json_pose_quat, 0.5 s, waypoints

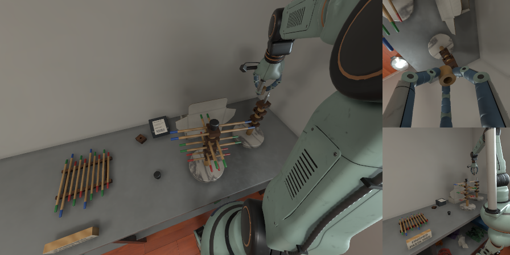R 397 -283 414, 16 -25 -96, 51 -81 29, 28, tips 0 -21 146, 19 11 146, -20 11 146. Base. Head -22 50. Camera 39 181 766, 59 -24 -77, -38 -93 0
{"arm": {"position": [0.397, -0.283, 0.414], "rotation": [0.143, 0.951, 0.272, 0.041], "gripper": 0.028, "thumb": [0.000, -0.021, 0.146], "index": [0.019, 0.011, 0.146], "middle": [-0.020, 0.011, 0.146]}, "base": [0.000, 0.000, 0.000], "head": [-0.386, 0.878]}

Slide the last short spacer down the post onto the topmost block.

{"arm": {"position": [0.417, -0.374, 0.397], "rotation": [0.137, 0.935, 0.323, 0.051], "gripper": 0.014, "thumb": [0.000, -0.015, 0.143], "index": [0.010, 0.007, 0.142], "middle": [-0.009, 0.006, 0.141]}}
